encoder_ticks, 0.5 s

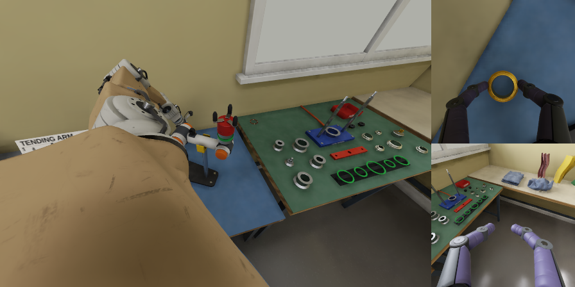R joints 98 67 -70 118 -66 -23 -145, 529 -340 450, 84 15 -51, 17 -99 0, 29, tips 0 -23 146, 0 23 147. L joints 46 88 -105 68 -6 14 -168, 255 717 52, 41 11 -91, 26 -97 0, 51, tips 0 33 146, 0 -34 146. Torso joints 549. Base. Head 60 47. Camera 57 71 666, 34 59 -73, 87 -50 0
3166,2816,1247,3396,1301,1791,401,29,0,-23,146,0,23,147,2569,3052,848,2820,1985,2210,140,51,0,33,146,0,-34,146,549,0,0,2048,2730,2582

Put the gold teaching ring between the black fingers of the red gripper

3166,2815,1247,3395,1301,1791,400,29,0,-23,146,0,23,147,2666,3137,978,2961,1819,2249,153,36,0,24,144,0,-20,144,549,0,0,2048,2730,2582
